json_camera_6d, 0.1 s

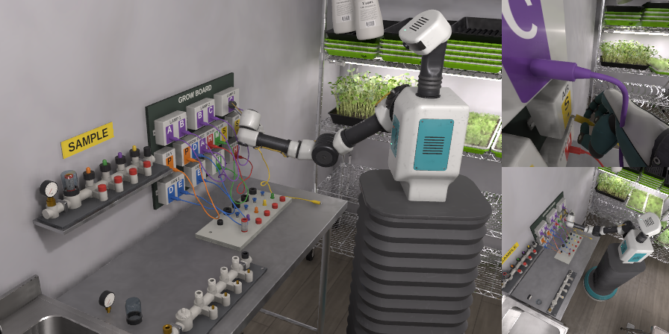R -26 -123 2205, -39 56 73, 61 -44 66, 1, tips 17 34 107, 19 55 108, 6 45 62, -10 44 56, -23 42 51. Base. Camera 975, 0 -92 -40
{"arm": {"position": [-0.026, -0.123, 2.205], "rotation": [-0.693, -0.702, 0.165, 0.606, -0.443, 0.661], "gripper": 0.001, "thumb": [0.017, 0.034, 0.107], "index": [0.019, 0.055, 0.108], "middle": [0.006, 0.045, 0.062], "ring": [-0.010, 0.044, 0.056], "little": [-0.023, 0.042, 0.051]}, "base": [0.000, 0.000, 0.000]}

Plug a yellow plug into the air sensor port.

{"arm": {"position": [-0.032, -0.124, 2.208], "rotation": [-0.696, -0.701, 0.157, 0.598, -0.445, 0.667], "gripper": 0.000, "thumb": [0.019, 0.045, 0.101], "index": [0.022, 0.042, 0.099], "middle": [0.006, 0.045, 0.062], "ring": [-0.010, 0.043, 0.055], "little": [-0.022, 0.042, 0.051]}, "base": [0.000, 0.000, 0.000]}
